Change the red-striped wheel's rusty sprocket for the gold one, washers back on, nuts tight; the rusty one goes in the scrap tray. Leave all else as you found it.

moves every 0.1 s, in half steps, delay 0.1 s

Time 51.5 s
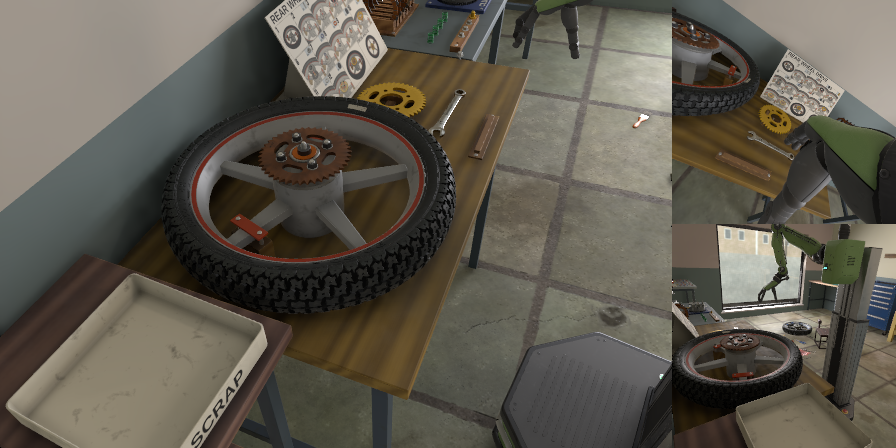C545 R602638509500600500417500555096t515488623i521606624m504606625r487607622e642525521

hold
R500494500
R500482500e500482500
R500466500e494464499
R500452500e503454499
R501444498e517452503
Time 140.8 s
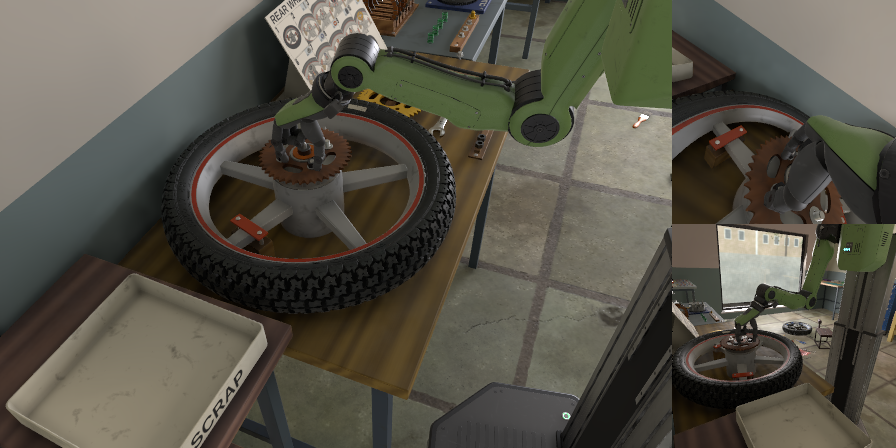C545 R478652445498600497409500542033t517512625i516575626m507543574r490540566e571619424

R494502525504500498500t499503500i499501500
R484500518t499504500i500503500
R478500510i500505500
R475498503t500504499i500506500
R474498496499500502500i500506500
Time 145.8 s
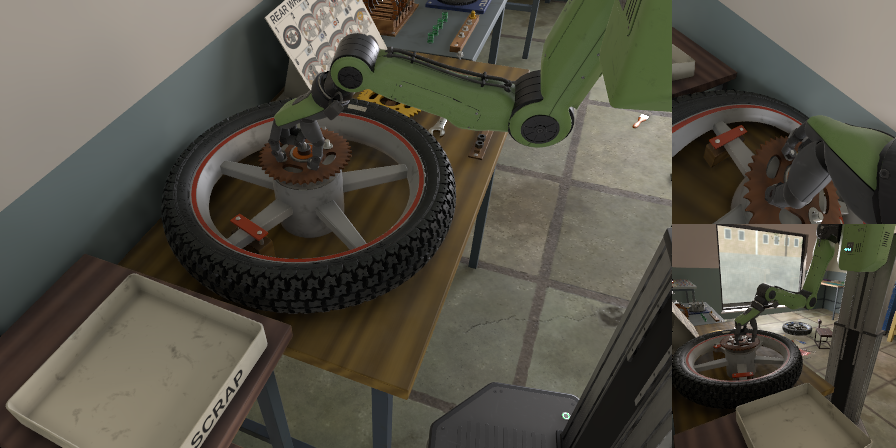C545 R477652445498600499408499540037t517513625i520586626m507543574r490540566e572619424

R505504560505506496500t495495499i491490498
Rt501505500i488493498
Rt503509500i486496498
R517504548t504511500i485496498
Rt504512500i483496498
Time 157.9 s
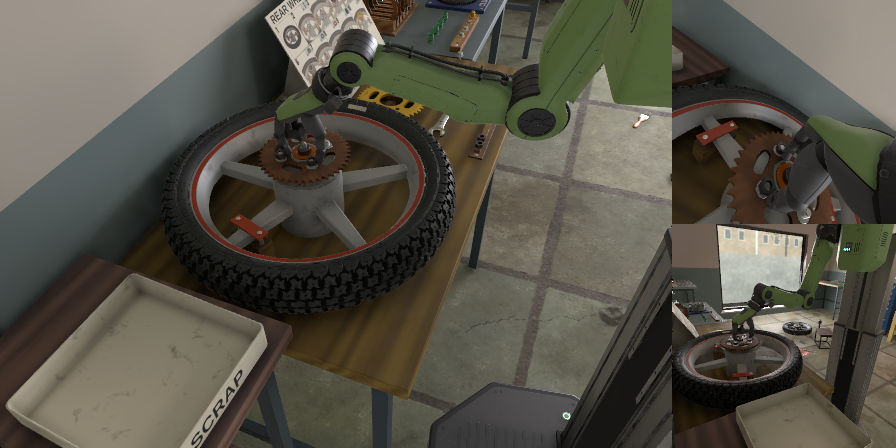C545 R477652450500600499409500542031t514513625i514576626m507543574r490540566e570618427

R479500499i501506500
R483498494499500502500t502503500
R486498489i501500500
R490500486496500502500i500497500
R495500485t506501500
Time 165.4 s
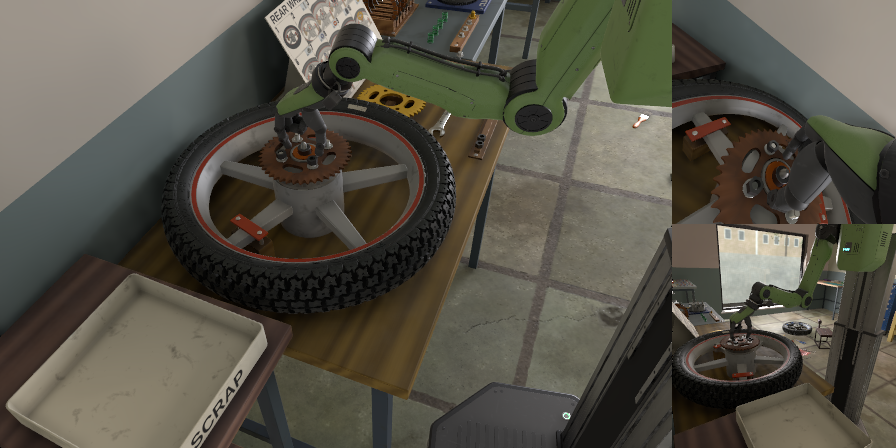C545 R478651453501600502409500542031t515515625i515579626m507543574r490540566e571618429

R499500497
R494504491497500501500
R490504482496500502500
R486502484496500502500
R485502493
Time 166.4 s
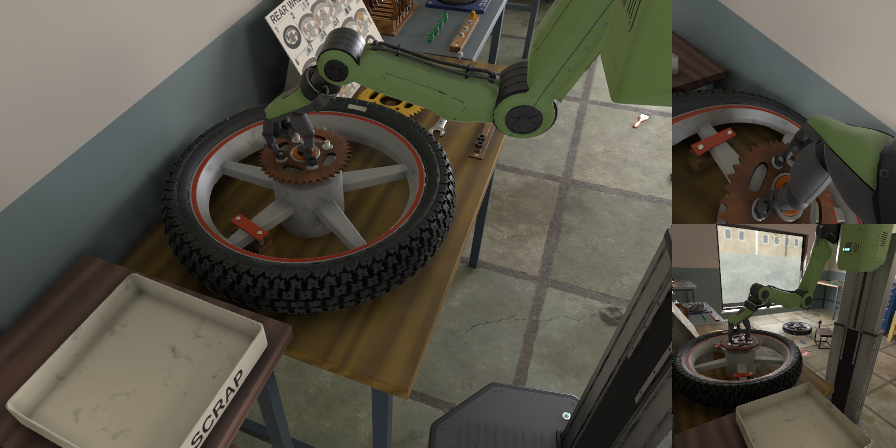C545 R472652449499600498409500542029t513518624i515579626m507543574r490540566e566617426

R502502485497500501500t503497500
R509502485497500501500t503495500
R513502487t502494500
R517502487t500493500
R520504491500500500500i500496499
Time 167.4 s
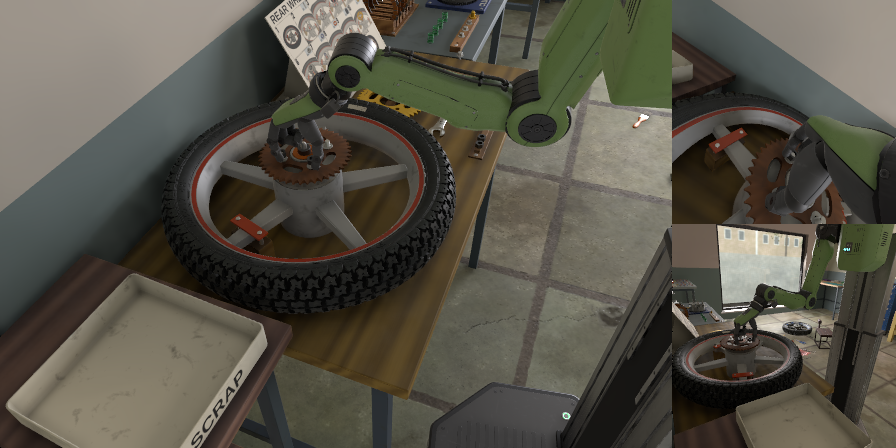C545 R476652444497600496409499542035t515511625i517579625m507543574r490540566e571619423

R512502522504502498500t500503500
R502502520t501503500i498501500
R495500516504500498500t501502500i500504501
R491500511i501505501
R486500510i501507501
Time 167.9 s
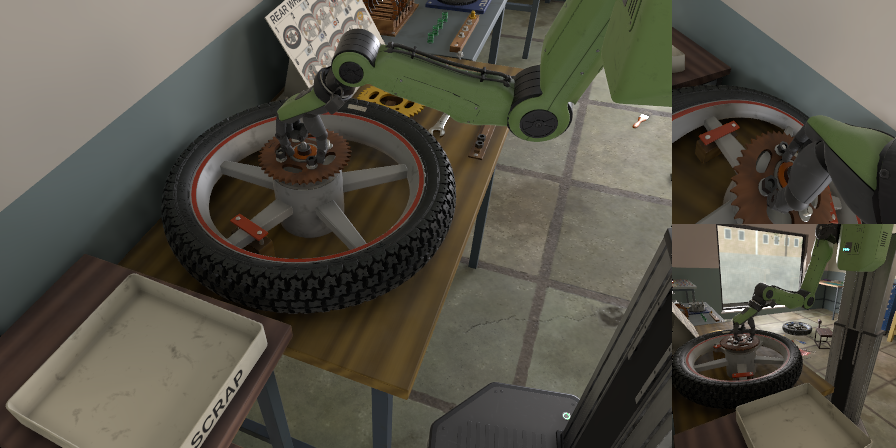C545 R478652449499600499409500542029t514514625i515573625m507543574r490540566e571618426

R483500508i501508501
R480500506i501510501
R478502501i501509500
R481500493i501506500
R486498489497500501500t501501500
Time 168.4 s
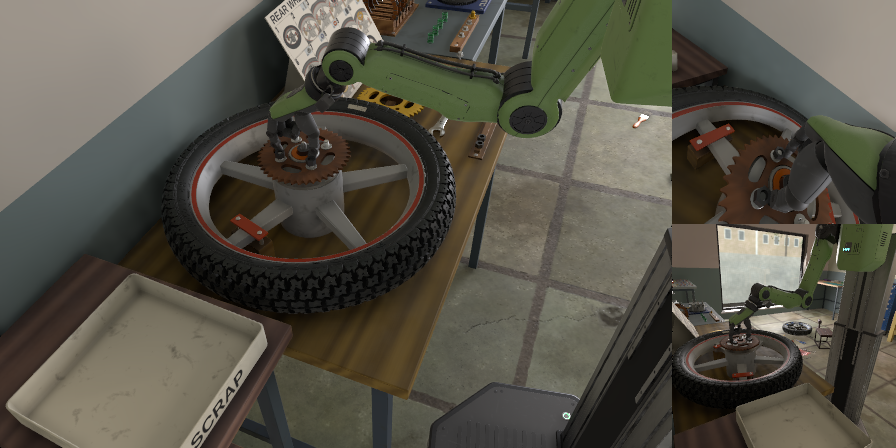C545 R474652451500600499409500542033t513515624i515582626m507543574r490540566e568617427

R492500486496500502500t504500500i500498500
R498502485t505498500i499496500
R501502484497500501500t505496500
R505502484497500501500
R512502484497502501500t503493501i500498500
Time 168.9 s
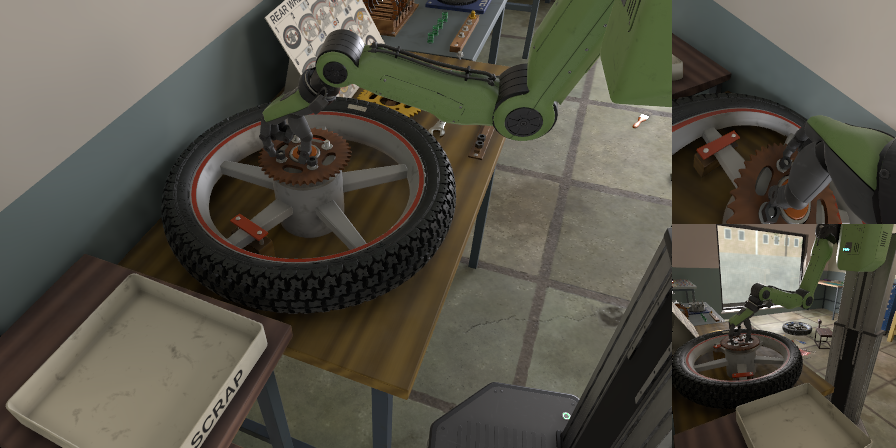C545 R472652447498600497409500542028t517519624i515580626m507543574r490540566e566617425

R517502487t500493501i500498500
R520502491t498493500i500496499
R522504495500500500500t496494500
R524504499t495495500i500491499
R524502503501500498500t495497500i500489499
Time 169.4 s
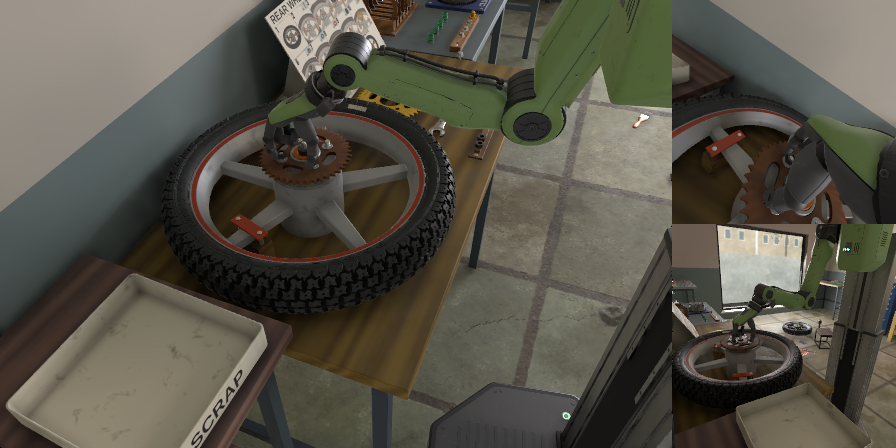C545 R474652445497600496409499542038t519512624i516586625m507543574r490540566e569618424

R524502510502500497500t495500500i499486499
R520502517504500498500i498487499
R514502523504502498500t500504500i498492500
R504502521i498499500
R495500516504500498500i499505501
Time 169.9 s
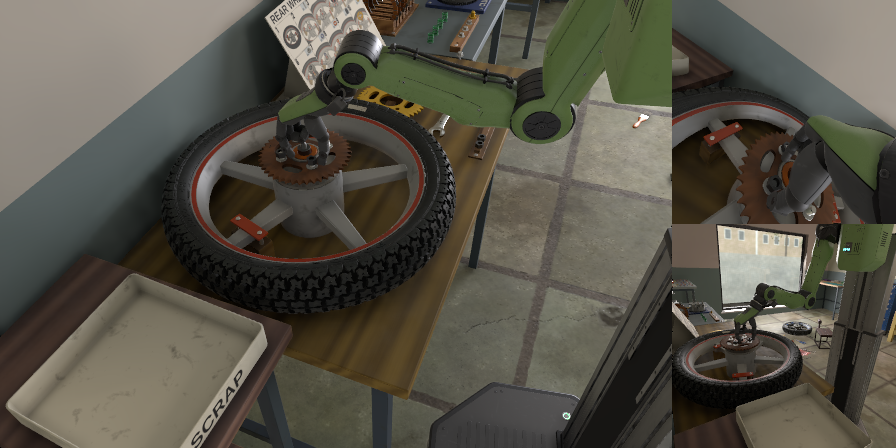C545 R479652448499600498409500542029t514513625i515572625m507543574r490540566e572619426

R489500510i500506501
R488500509i500507501
R486500508i500507500
R481500505
R479500499t501501500i501507500
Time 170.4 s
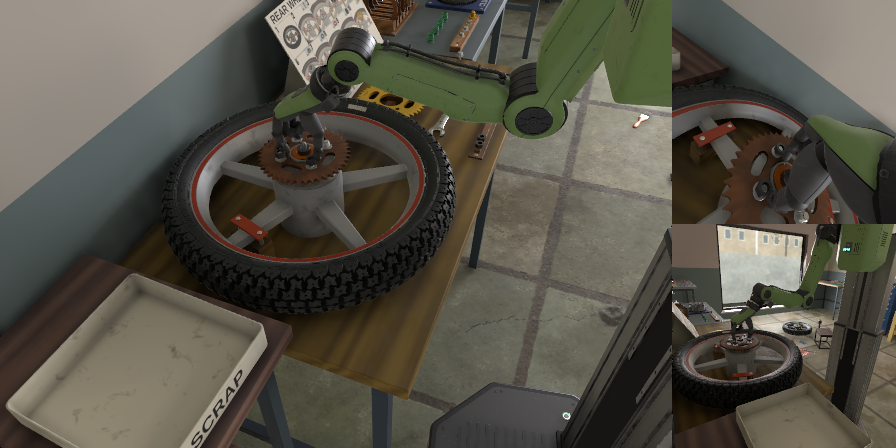C545 R476652451499600500409500542031t514514625i514576625m507543574r490540566e570618427

R481500493497500501500
R486498489
R490500486496500502500i500499500
R496502483t505498500i500497500
R502502482497500501500
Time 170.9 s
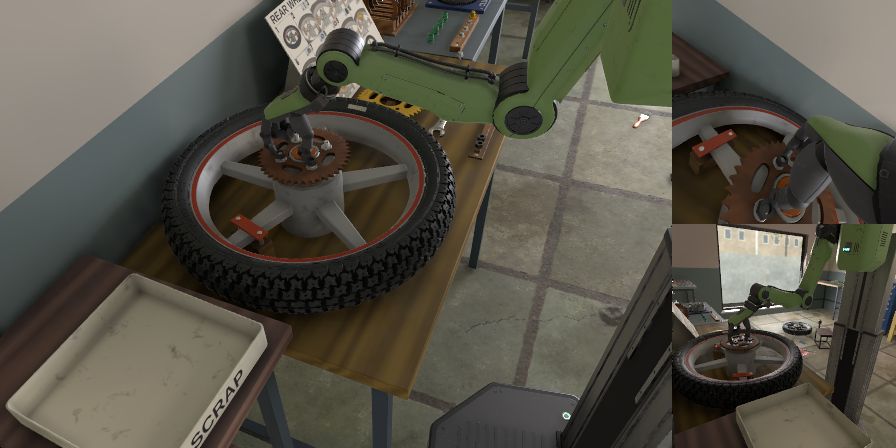C545 R472652449498600498409500542029t513518624i515582625m507543574r490540566e566617426

R508502484497500501500t504495500i500498500
R511502486t502494500i500498500
R517502487497500501500t500493500
R521502489t498493501i500497500
R524504491t496493501i500494500
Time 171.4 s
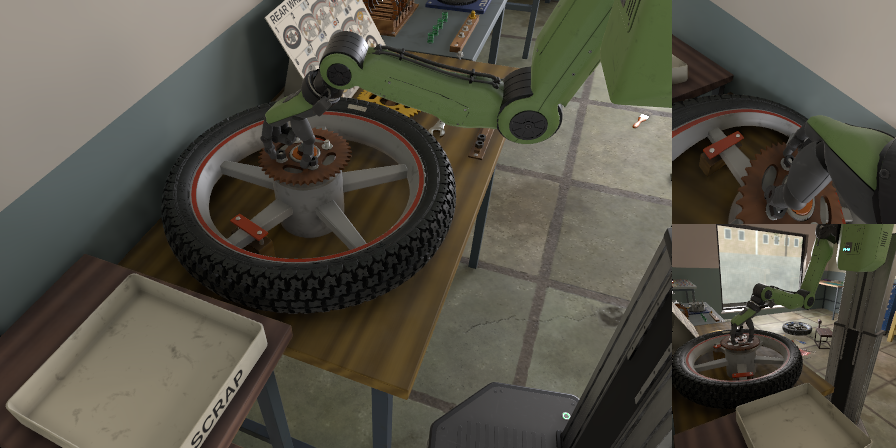C545 R473652445497600496409499542034t520515624i515585625m507543574r490540566e568618424

R525504494t495495501i499491500
R528502501501500498500t495498500i499489500
R527502510t497501499i498489499
R522502518504502498500t500504499i498494499
R513502520504500498500i499500500
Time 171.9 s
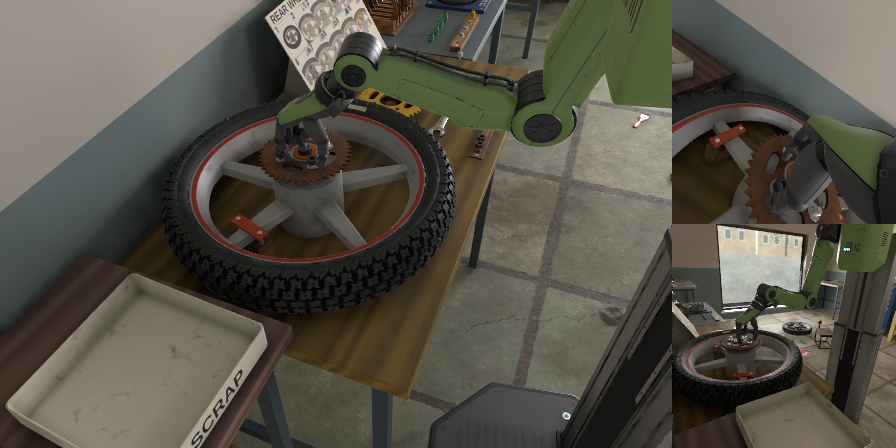C545 R479652445498600497409499542032t514512624i515574625m507543574r490540566e572619424

R505500522505500496500i500504500
R500500523507500497500
R491498525506500499500
R486496527504500498500i500502500
R488496519
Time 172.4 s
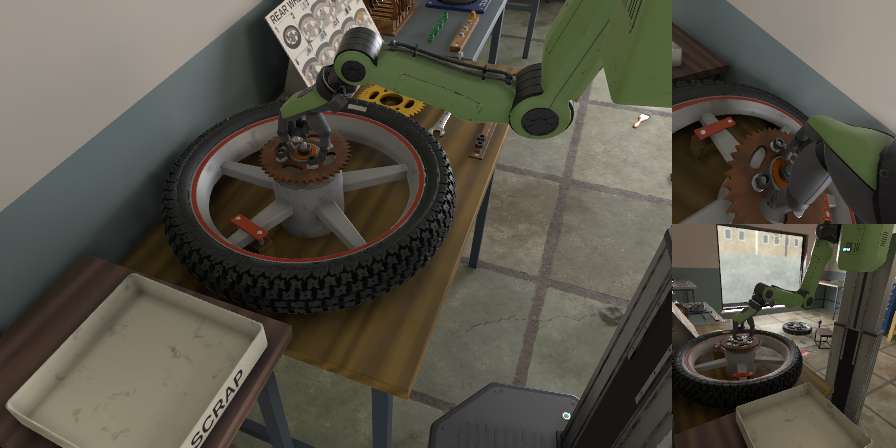C545 R479652452501600502409500542031t515514624i515578625m507543574r490540566e571618428

hold
hold
hold
hold
hold
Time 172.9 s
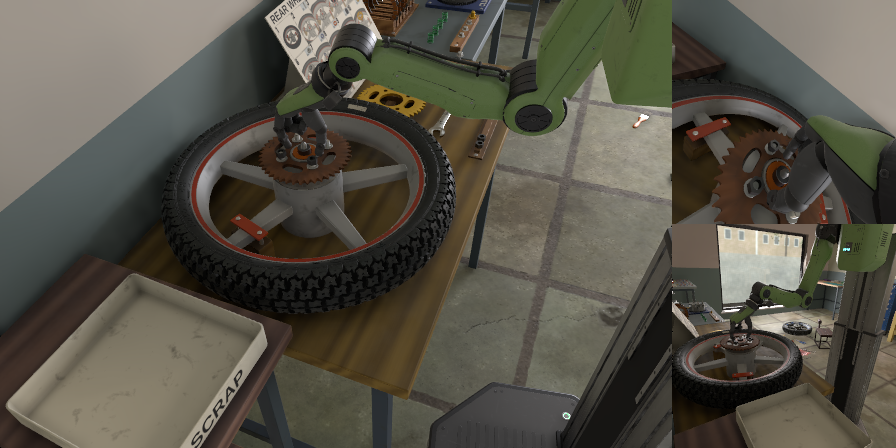C545 R478651453501600502409500542032t515514624i515579625m507543574r490540566e570618429

R495502490497500501500
R488502481496500502500
R483500485496500502500
R483500494
R483500497499500502500
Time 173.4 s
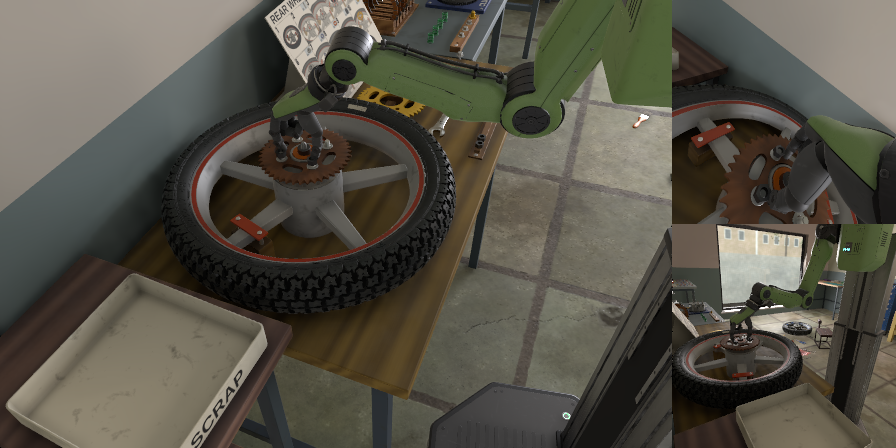C545 R475652451500600500409500542032t514515624i514579625m507543574r490540566e569618427

R485500493499500502500
R488500488497500501500t502500501
R491500485497500501500i501499501
R496502483496500502500t503499501
R502502485
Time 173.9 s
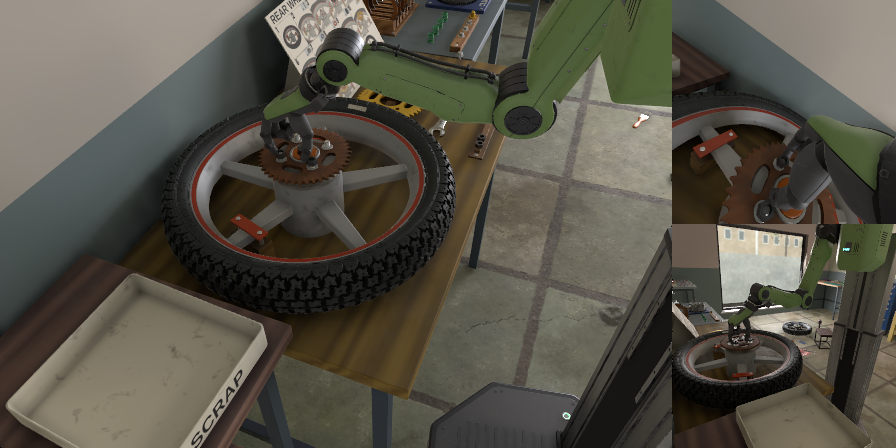C545 R472652448498600497409500542028t514519624i515579626m507543574r490540566e566617426

R509502485497502501500t503495501i500499500
R513502487t502494500
R519502488498500499500i500497499
R522502490t498493500
R522502495t496494500i500495499
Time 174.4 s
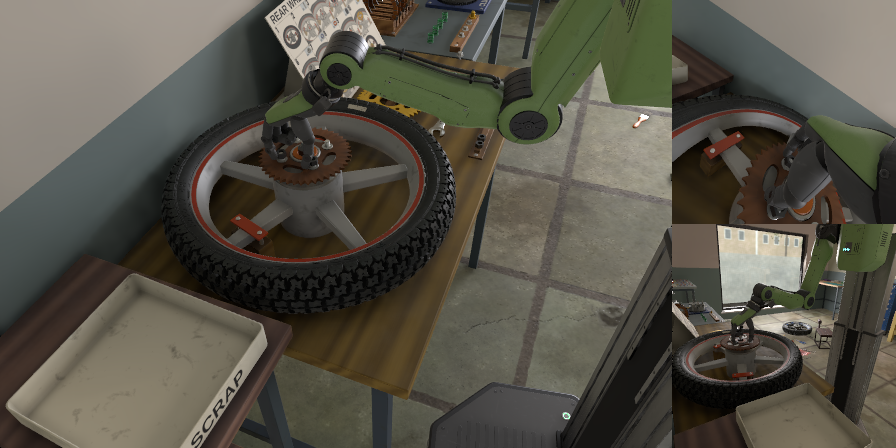C545 R473651445498600496409500542033t519515625i515583626m507543574r490540566e567618424

R522502502t496496500i500492499
R522502506501500498500t496499500i499491500
R520502513503500499500t497501500i498491500
R516502519504502498500t499503500
R510502522t500503500
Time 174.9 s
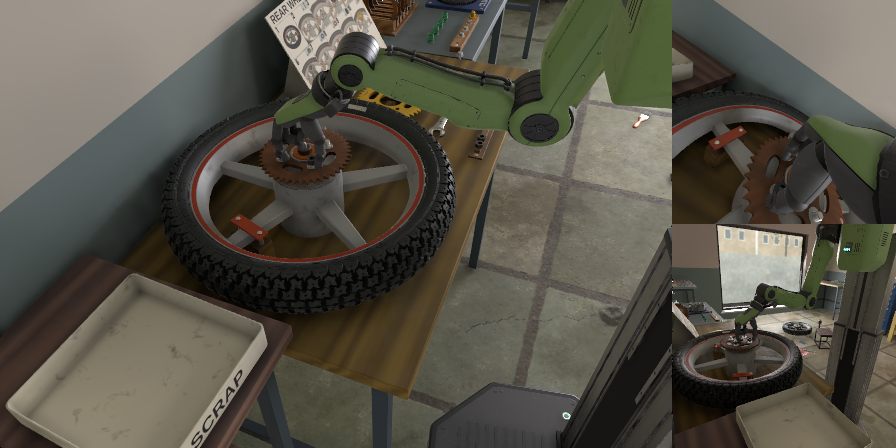C545 R478652446498600497409499542031t514512625i516573625m507543574r490540566e572619424

R500502519504500498500t501503500i498502500
R495502516i499504500
R490500513503500499500t501503499i499505500
R488500512i500506500
R483500508i500508500
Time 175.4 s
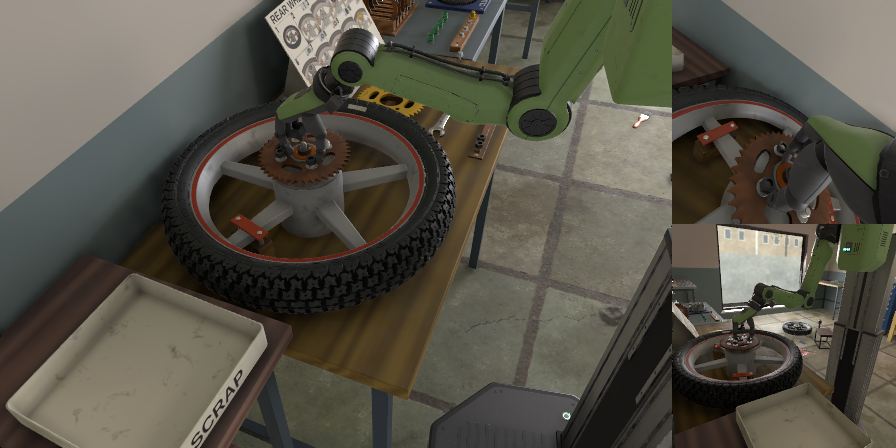C545 R478652450499600500409499542029t515514624i514572625m507543574r490540566e571618426

R479500504i500509500
R479500499
R483500494497500501500t502501501i501504501
R488498488
R492500486497500501500i501498501
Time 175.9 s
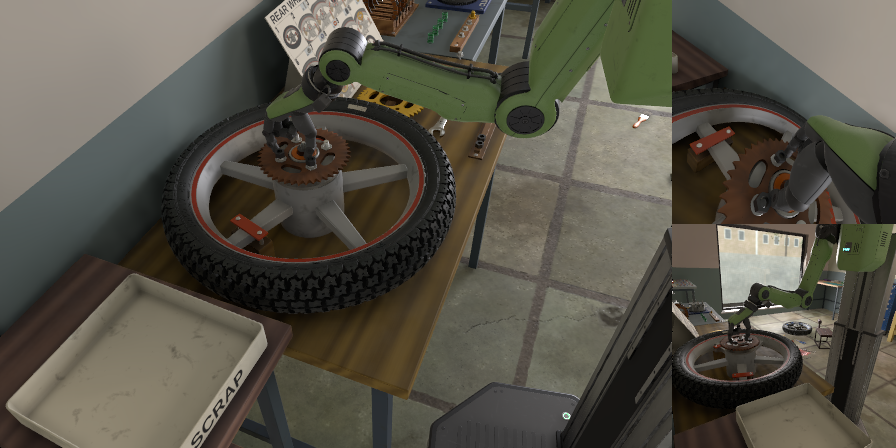C545 R473652450499600499409500542030t513517624i515582625m507543574r490540566e567617427

R498502485497500501500t504497501i500497500
R502502485497502501500t504495501i500497500
R507502485497502501500t503494500
R514502485497500501500t501493500i500497500
R517502487
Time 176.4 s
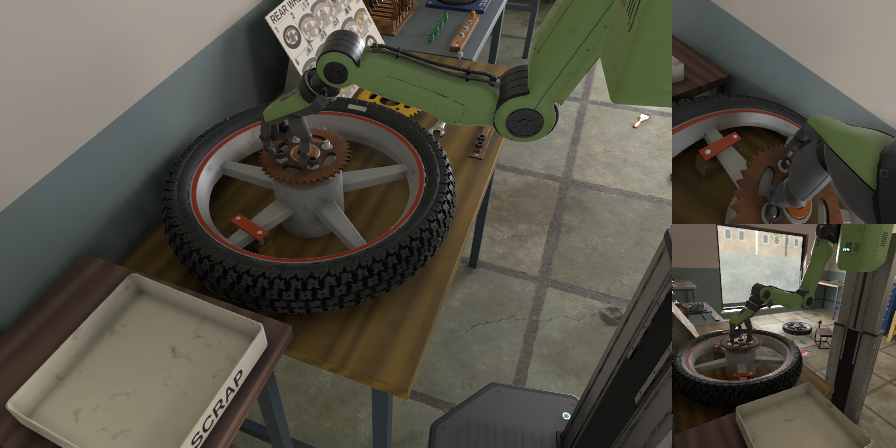C545 R472651447498600496409500542029t518518625i515581626m507543574r490540566e566617425

R520504491t497493500i500496499
R522504495t495494500i500494499
R524504499t494495500i500491499
R526502504501500498500i500489499
R524502510502500497500t495500499i499486499
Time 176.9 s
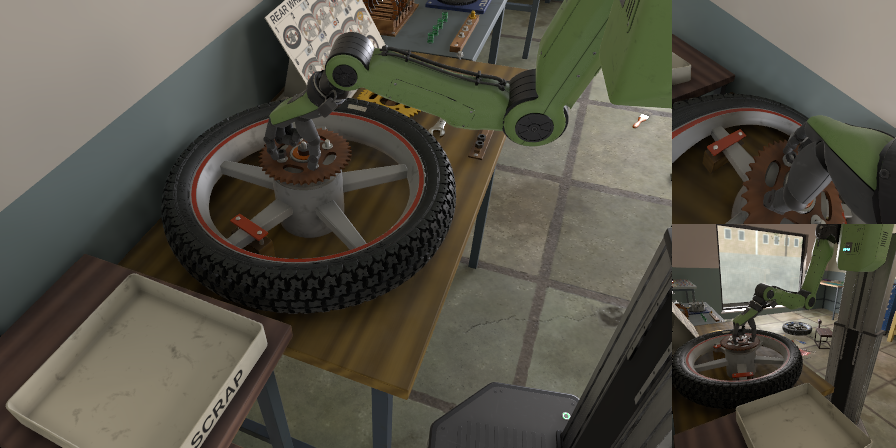C545 R475651444497600496409499542039t516510625i517585625m507543574r490540566e570619424

R520502517502502497500t496502499i498486499
R514502523504502498500t500503500
R504502521t501503500i498498500
R495502516503500499500t502503500i499505501
R489500510503500499500i500506501
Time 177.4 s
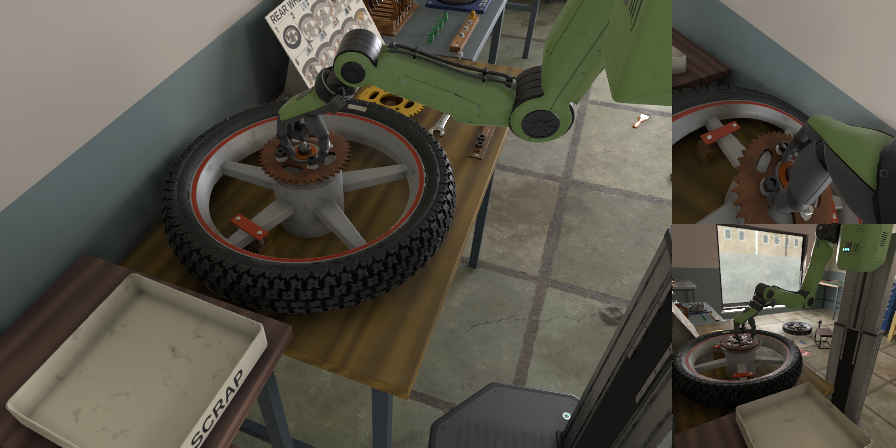C545 R478652449499600498409500542029t514513624i515572624m507543574r490540566e572619426

R488498509i500506501
R486498508i501506500
R482500506i501505500
R481500500t502501501
R484500492498500499500
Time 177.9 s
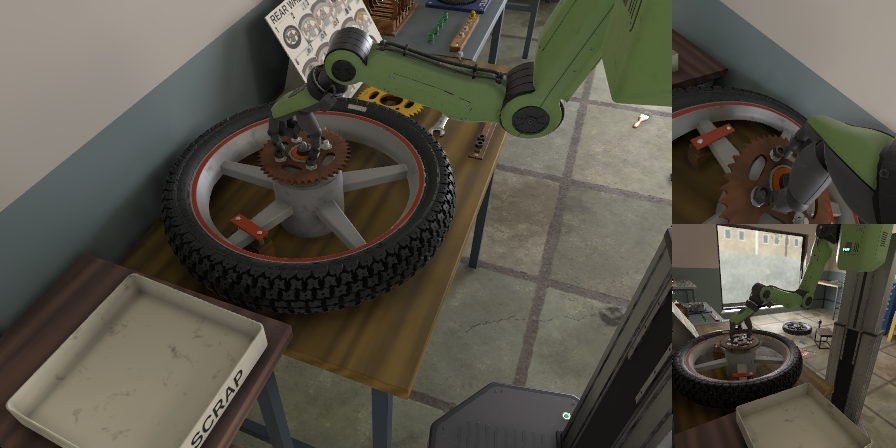C545 R475652451499600499409499542032t514514624i515580625m507543574r490540566e569618427

R487500490497500501500
R494500487i500499500
R499500486496500502500t504497500i499498500
R502502485t504496500
R507502485497500501500t503495500
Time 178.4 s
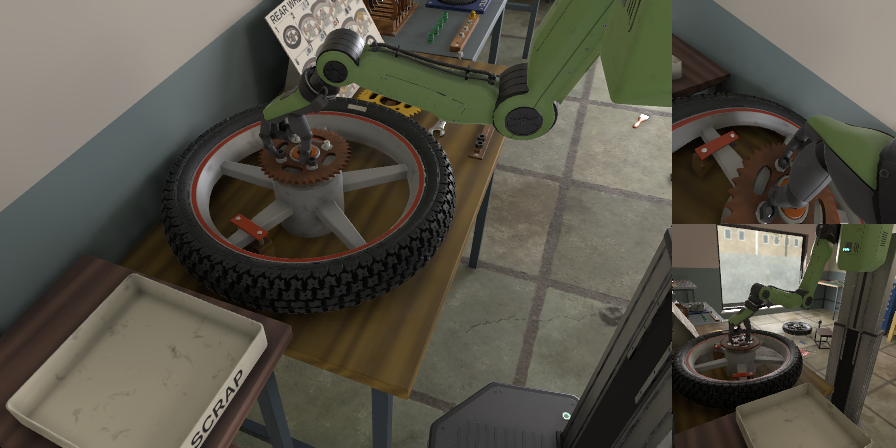C545 R472651448498600497409499542027t516519624i515580625m507543574r490540566e566617425

R513502487497500501500t501493500i500499500
R517502487t500493500i501498500
R521504489t498493500
R523504493t496494500i500495500
R525502497t496498500
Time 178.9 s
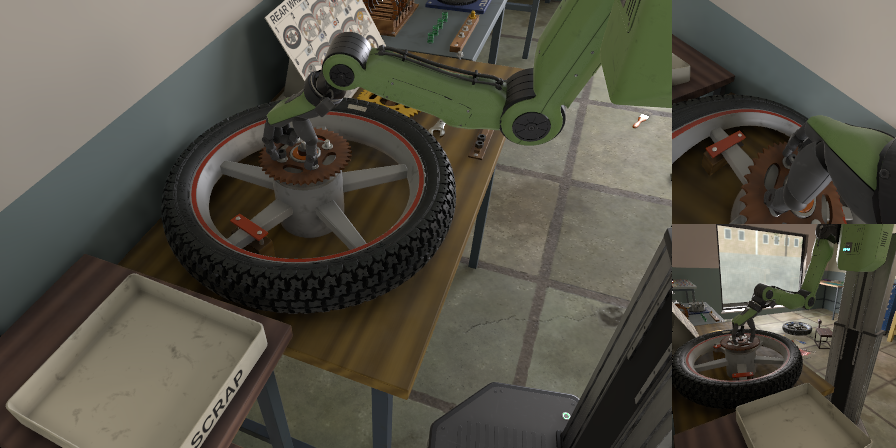C545 R475652444497600496409499542035t518512624i516581625m507543574r490540566e569618423

R526502504501502498500t497501500i499495500
R521502511t499503500i499498500
R517502515504500498500t500503500i499500500
R510500518504500498500i499502500
R505498522505500496500i500503500
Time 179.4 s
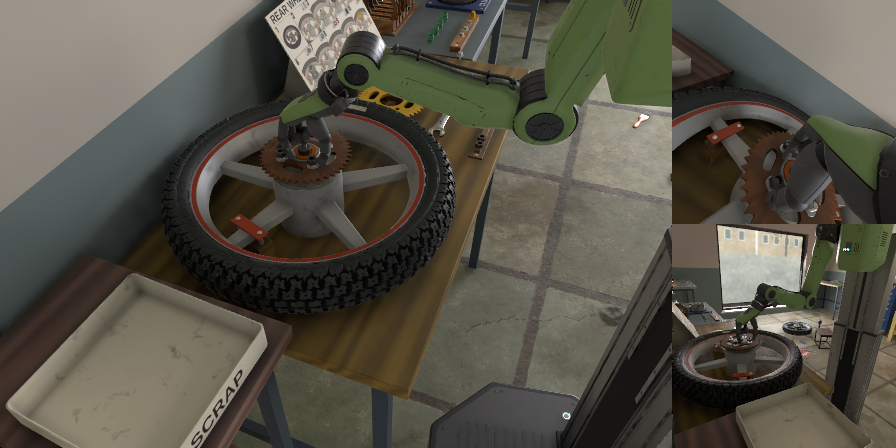C545 R480652447499600498409500542031t515514624i515576625m507543574r490540566e573619424

R500498523507500497500t500501500
R490498527506500499500
R484498526506500499500
R488498516
hold
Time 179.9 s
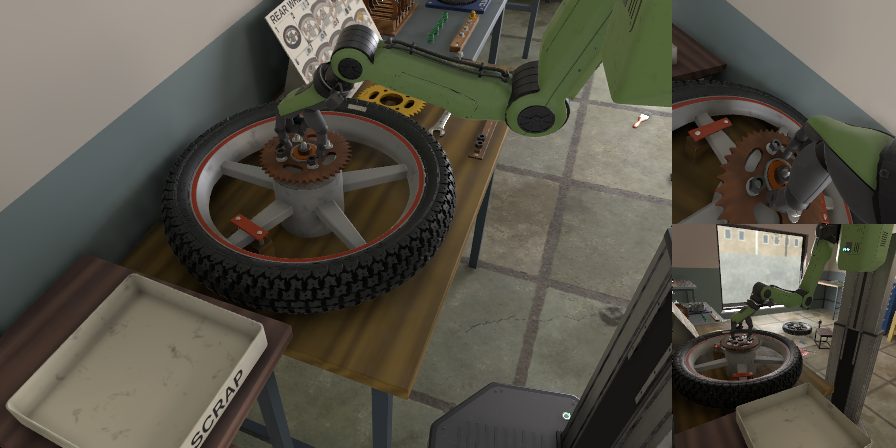C545 R478652453501600502409500542032t515515624i515579625m507543574r490540566e571618429

hold
hold
hold
hold
hold
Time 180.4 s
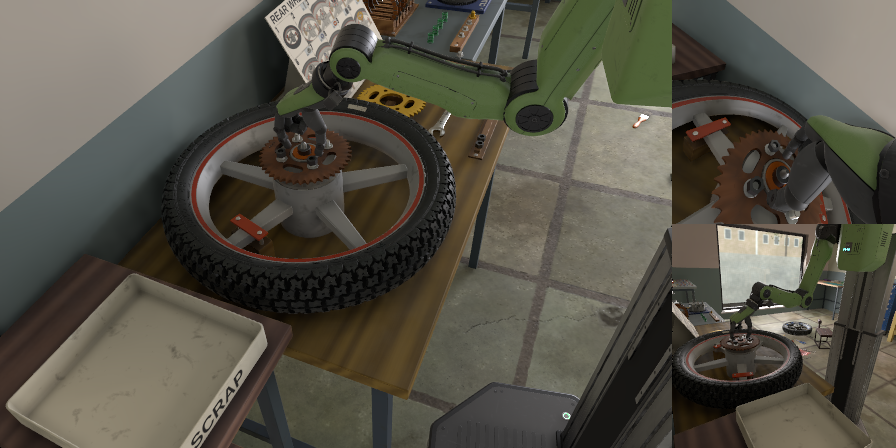C545 R478651453501600502409500542032t515515624i515579625m507543574r490540566e571618429

hold
R509500485497500501500
R519500469494500501500
R514502462492500502500
R505500465493500503500t500504500i500496500
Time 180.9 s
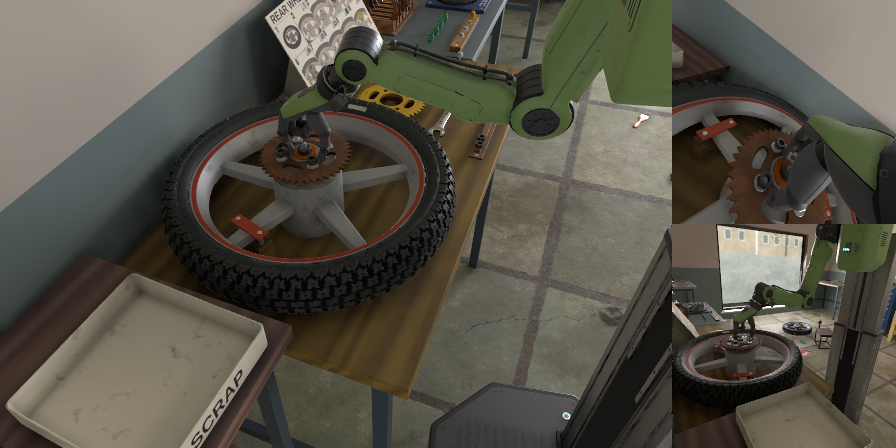C545 R480652449500600500409500542032t515515624i515579625m507543574r490540566e573618427

R500500477t500512500i500488500
R502500489t500512500i500488500
R505502496500498500500t500505499i500496499r500500499
R507500497t500508498i501493498m500500498r500500497
R505500496501498498500t501512497i502489497m500500497
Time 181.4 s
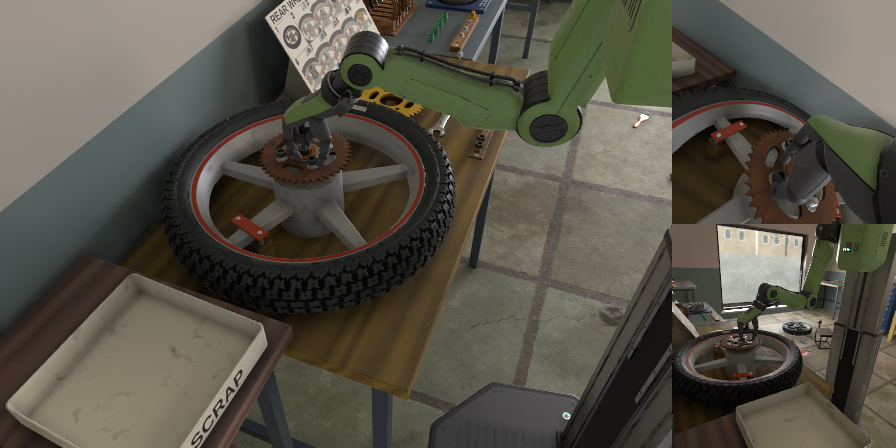C545 R481652445499600497409500541015t515526624i515568625m507543574r490540565e575619424

R505500496501498498500t501513497i502488497m500500497r500500497
R504500498i501492498m500500497r500500497
R503500499502498501500t500509498i500494499m500500497
Rt501508498m500500497r500500497
R501500498t501509498i501492498m500500497
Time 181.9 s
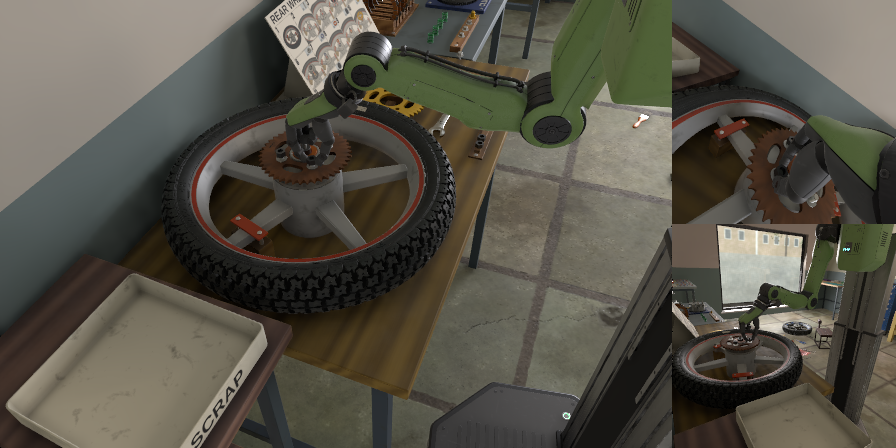C545 R482652444499600498408500540004t515532623i516560624m507543568r490540560e576620423

Rt501506499i501494499m500500497r500501497
Rt501509498i501491497m500500497r500501497
Rm500500497
Rt501511497i501489496m500501498r500501498
Ri502490497m500501498
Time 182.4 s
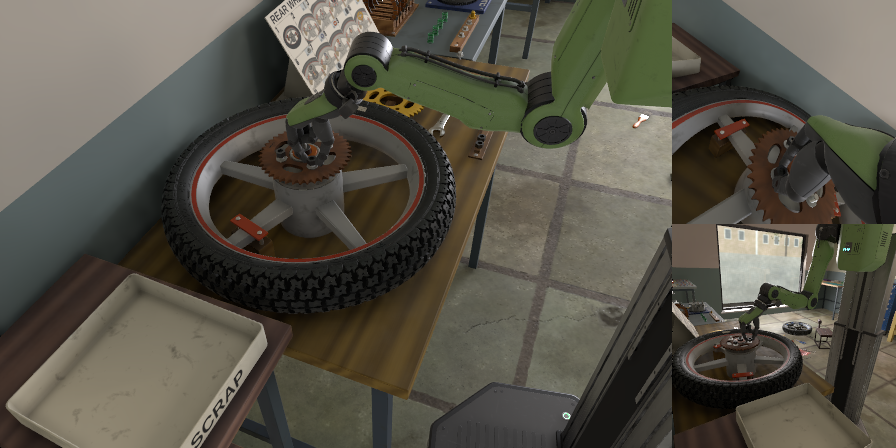C545 R482652444499600498408500539004t515532623i516559624m507544564r490541557e576620423

R501502498504494498500r500502499
R501500498509484496500
R499500497515478495500
R499500497515474495500
R500500496517474496500
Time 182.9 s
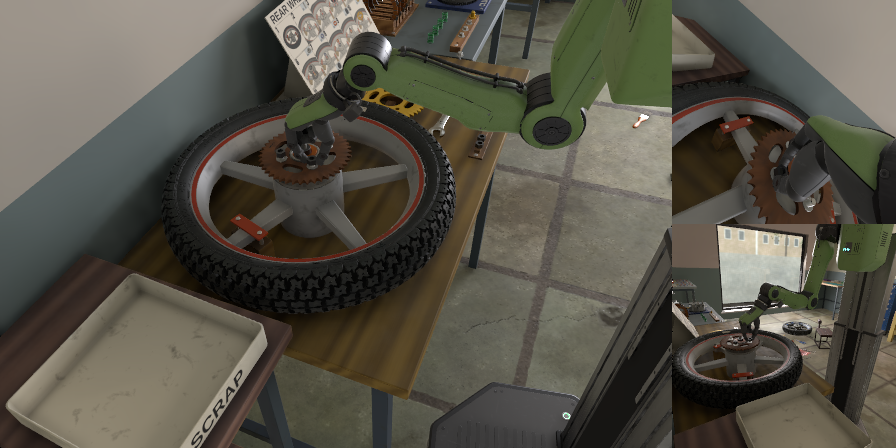C545 R482652444502600507403500526004t515533623i516560624m507545563r490544555e575620422

R500500496517474496500
R499500497514478497500
R499498497510486499500
R501494498503496499500
R500492500496508500500
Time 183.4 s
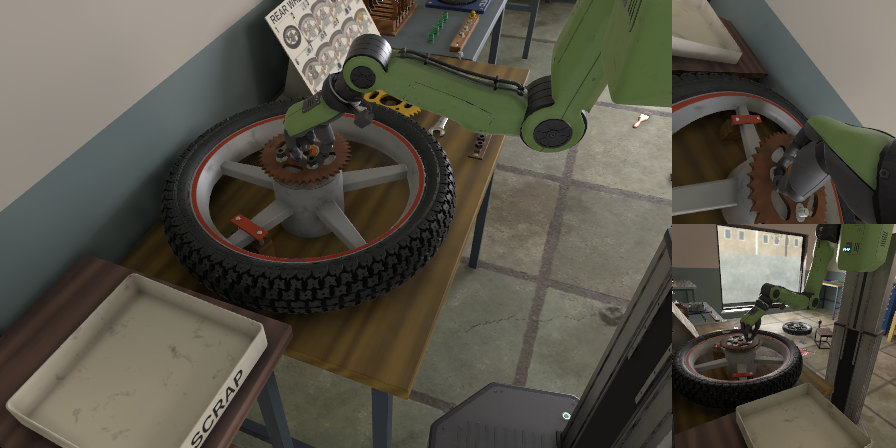C545 R482651444502598518401500510004t515533623i516560624m507545563r490544555e575620421

R501490503489516503500
R500488504486522503500i501488496
R501490503487520502500
hold
hold
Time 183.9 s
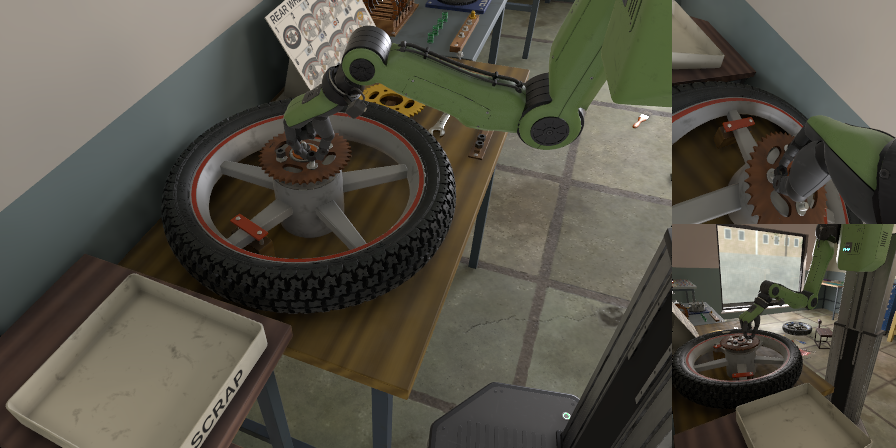C545 R482649444502600508403500524004t515533623i516560624m507545563r490544555e575620422

hold
R500490500499502502500
R502480501497506505500
R507474504497508508500
R517474511497510508500
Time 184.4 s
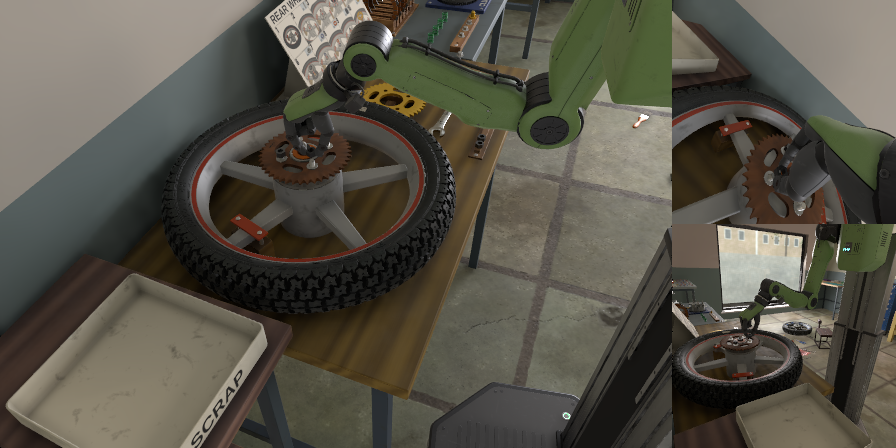C545 R483646444500600507404498527004t515533623i516560624m507545563r490544555e575620423

R532476520499514509500
R548482529500516507500
R563492539502518508500
R574500548502520508500
R582508553502520508500
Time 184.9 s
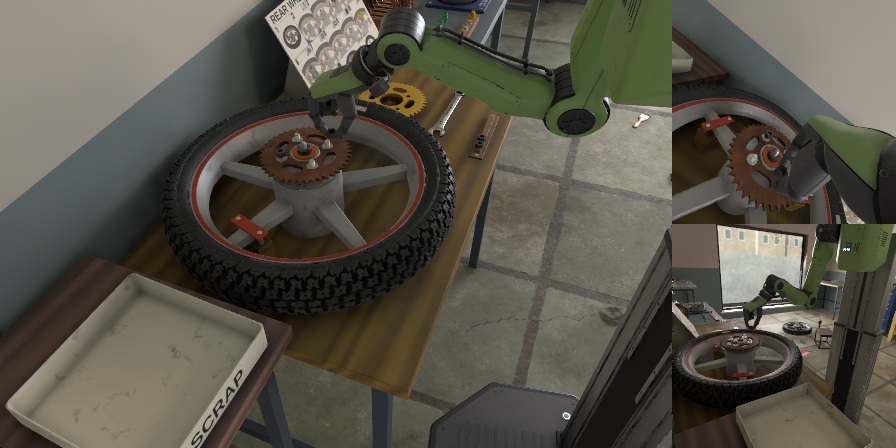C545 R496642453493599508410490542004t515533623i516560624m507545563r490544555e592619432

R587514556503520507500
R586520558501518506500
R586524558501518503500
R584528559498516499500
R583530560497516498500
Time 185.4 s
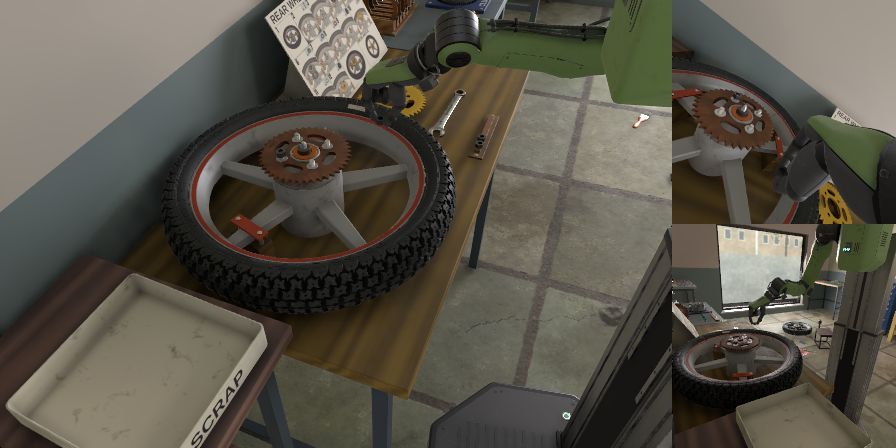C545 R517647466490599511418486555004t515533623i516560624m507545563r490544555e614609448

R581532559496516495500
R581534559497514493500
R578538560495512492500
R578540560495512492500
R576542559496512491500
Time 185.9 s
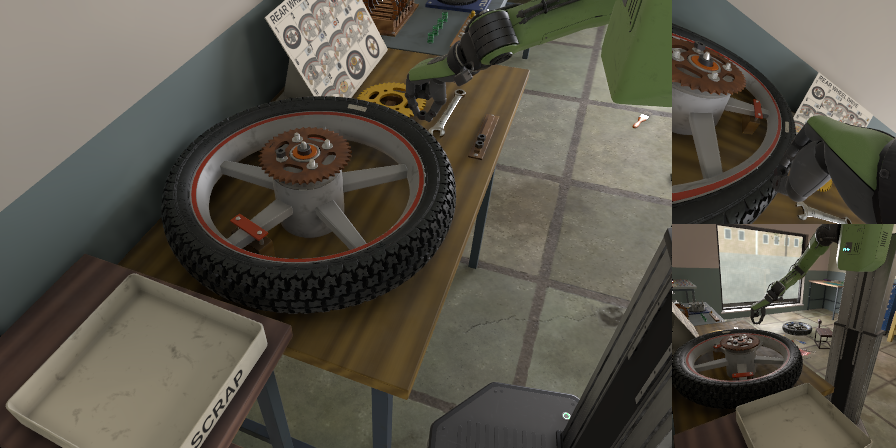C545 R539656482496600508425492566004t515533623i516560624m507545563r490544555e629587468

R575546561496510491500
R575548561496510491500t500510498i502488496
R575550561498508492500
R574552560498506492500
R572552559500504493500t501512496
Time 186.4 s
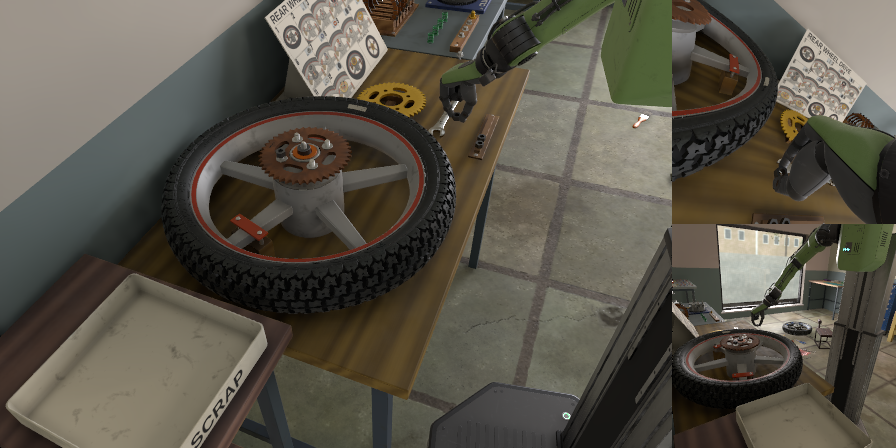C545 R559669498505600504431500572005t514532624i516559624m507544563r490544555e632574475

R570554555500504496500
R565554552
R554550545500500500500
R545546537501498503500
R527538521500498504500
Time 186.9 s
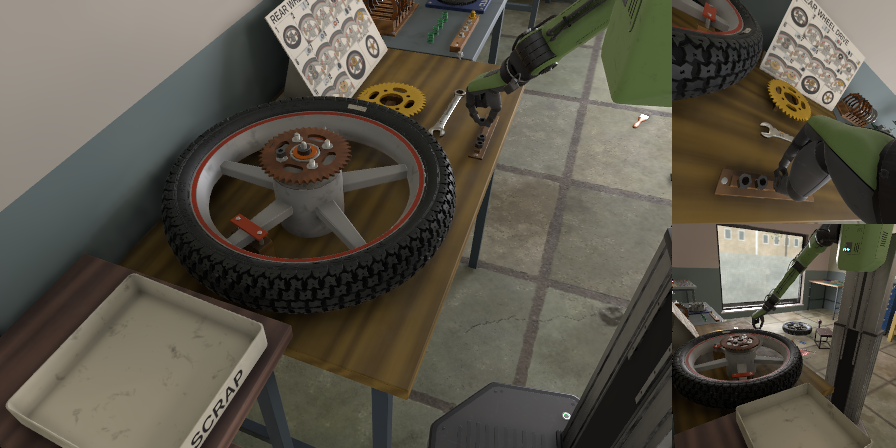C545 R577683511507600504432502573005t514532624i516559624m507544563r490544555e634578471

R511530509500498504500
R501522503502500501500
R498516499504500498500t503511497
R498510499
R497506501t502509498i501492497
